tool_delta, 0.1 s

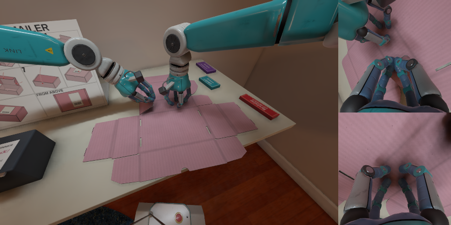R 24 296 341, -1 100 1, -19 -1 98, 25, tips 0 -19 123, 20 0 123, 0 19 123, -19 0 123. L -75 258 322, 61 78 17, 25 1 -97, 0, tips 0 6 124, 6 0 124, 0 -6 123, -6 0 123. Base. Head 2 46. Camera 311, -2 72 69, 100 3 0

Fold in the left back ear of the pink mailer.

R496498511502498500507t500498501i510500503m500505503r496500501 L478499517496497503500t500482489i474500482m500524483r524500483 B500500500
